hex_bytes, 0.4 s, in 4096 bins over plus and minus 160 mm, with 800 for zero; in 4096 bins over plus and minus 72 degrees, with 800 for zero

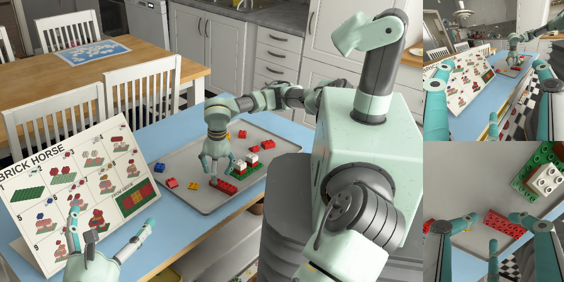R 26 804 1059, 0 100 0, 79 0 -61, 61, tips 0 -39 147, 34 19 146, -34 19 147. L -185 560 541, 7 14 99, 92 -39 -2, 142, tips 0 82 147, 71 -41 147, -71 -41 147. Base. Camera 1676, 1 54 84, 100 -1 0

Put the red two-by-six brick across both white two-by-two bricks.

80680683580080080098B80083A8007CA7E37F78367E37F78008047FE800800800000800800800800800800800800800800800800
